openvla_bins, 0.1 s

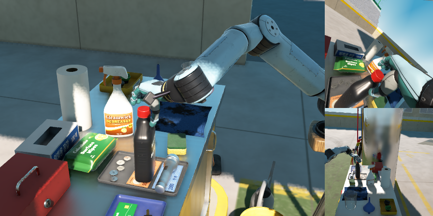R -54 10 1096, -25 68 69, -56 -68 47, 76, tips 15 1 124, 21 93 126, 4 93 126, -13 92 122, -27 94 107. Camera 721, 0 -89 -45

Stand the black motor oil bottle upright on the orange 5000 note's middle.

129 124 125 128 128 128 203 128 128 128 128 128 128 128 128 128 128 128 128 128 128 128
